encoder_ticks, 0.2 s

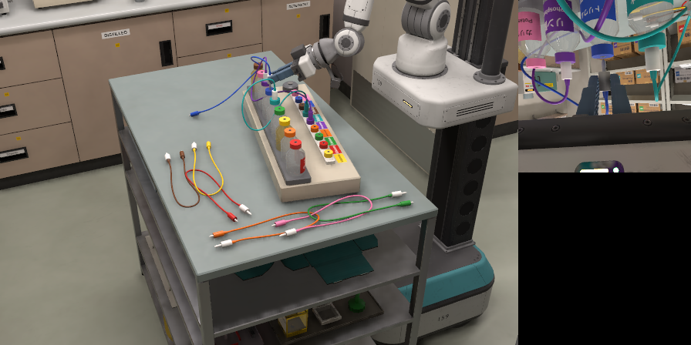R joints -21 22 138 -115 51 159, 551 25 185, 75 -46 -48, 52 85 0, 14. Torso joints 578. Base. Camera 1173 1487 924, -30 -78 -55, -92 38 -3
1804,2295,3616,739,2624,3855,14,578,0,0,2048

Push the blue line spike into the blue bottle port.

1803,2309,3617,729,2631,3872,0,578,0,0,2048
